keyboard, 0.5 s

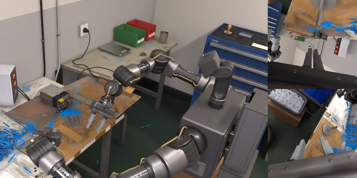R -99 893 1106, -38 79 -47, -84 -51 -19, 45. L -268 867 1030, 2 33 94, -100 0 2, 6. Camera 1019, 5 51 86, 99 -11 0

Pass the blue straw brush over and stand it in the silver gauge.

L> w1 z26
